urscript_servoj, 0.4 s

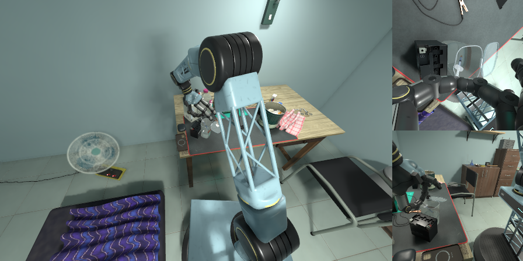R joints -26 35 -1 87 -17 80 147, 666 202 915, -20 -42 -88, -37 -80 47, 0, tips 0 -13 158, 30 95 176, 0 6 160, -30 95 176. Torso joints 346. Base. Head 2 48. Camera 19 206 1496, 67 2 -74, 3 -100 0
servoj([-0.4613, 0.6100, -0.0160, 1.5269, -0.2982, 1.3978, 2.5604])
rq_move(255)
set_thumb([0.000, -0.013, 0.158])
set_index([0.030, 0.095, 0.176])
set_middle([0.000, 0.006, 0.160])
set_ring([-0.030, 0.095, 0.176])
set_torso([0.346])
set_base([0.000, 0.000, 0.0000])
set_head([0.0339, 0.8393])

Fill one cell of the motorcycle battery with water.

servoj([-0.4667, 0.6118, -0.0155, 1.4996, -0.2949, 1.4229, 2.5572])
set_thumb([0.000, -0.011, 0.156])
set_index([0.030, 0.105, 0.171])
set_middle([0.000, 0.003, 0.159])
set_ring([-0.030, 0.105, 0.171])
set_base([0.000, 0.000, 0.0002])
set_head([0.0353, 0.8392])
